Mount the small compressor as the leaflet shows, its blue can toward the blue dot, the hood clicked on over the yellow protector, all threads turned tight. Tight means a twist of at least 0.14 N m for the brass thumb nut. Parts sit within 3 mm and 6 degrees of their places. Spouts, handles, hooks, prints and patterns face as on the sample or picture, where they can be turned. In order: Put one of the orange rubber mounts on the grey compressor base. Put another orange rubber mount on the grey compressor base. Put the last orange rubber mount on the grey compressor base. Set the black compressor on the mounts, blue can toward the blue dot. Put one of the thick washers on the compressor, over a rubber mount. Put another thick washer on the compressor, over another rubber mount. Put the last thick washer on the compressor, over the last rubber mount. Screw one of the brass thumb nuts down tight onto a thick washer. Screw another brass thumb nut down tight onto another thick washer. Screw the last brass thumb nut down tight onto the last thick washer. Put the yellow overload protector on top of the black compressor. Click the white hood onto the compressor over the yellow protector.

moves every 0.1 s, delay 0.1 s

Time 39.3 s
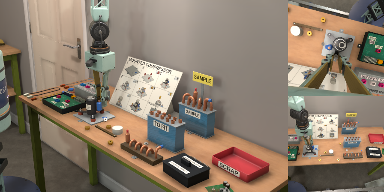C521 R452669689499600500427499569017e449467689

R500507500
R500507500
R500506500500500499500
R500504500
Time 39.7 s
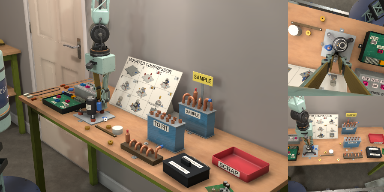C521 R452672689500600500427499569017e451469689

hold
hold
hold
R500501500500500500513
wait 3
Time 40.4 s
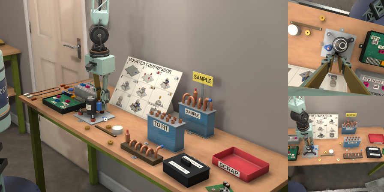C521 R452672689500600500427500569017e451470689

hold
hold
hold
hold
R500498500
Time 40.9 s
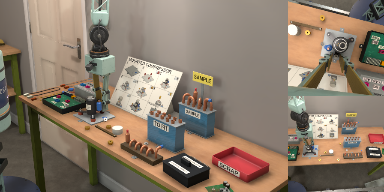C521 R452672689500600500427500569031e451470689

R500491500
R500481499
R503467496
R507457491
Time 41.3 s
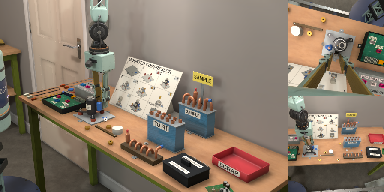C521 R452665689501600500427500569031e446462688

R512454482500501501500
R517457474500502501500
R522464467500503501500
R525470462
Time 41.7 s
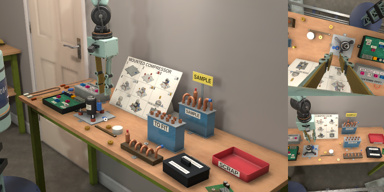C521 R458647679500600501429500570031e433447677

R529478458499503500500
R530483455499503500500
R531489454499503500500
R531494453499503500500
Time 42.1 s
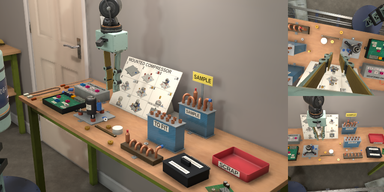C521 R471639661499600501432499573031e429444663

R531499453499503499500
R531503453498503499500
R531508453498503499500
R531512454498503499500
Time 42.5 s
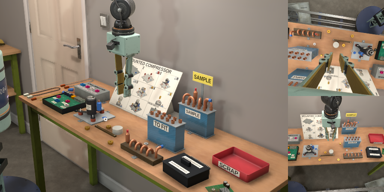C521 R485640639499600501435498576031e433449650

R529517455498503499500
R528522457498503499500
R527529459498503499500
R525533462498503498500
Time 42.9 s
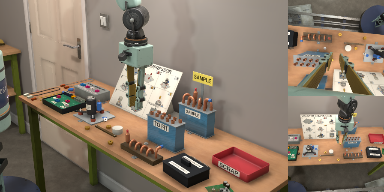C521 R497649622498600501438498579031e441460638

R521539468
R517543475498502498500
R511541483
R506535491
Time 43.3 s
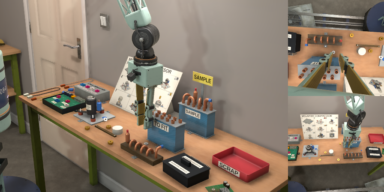C521 R503664613498600501440498580031e450476630

R502525496
R501517499
R500508500
R500502500
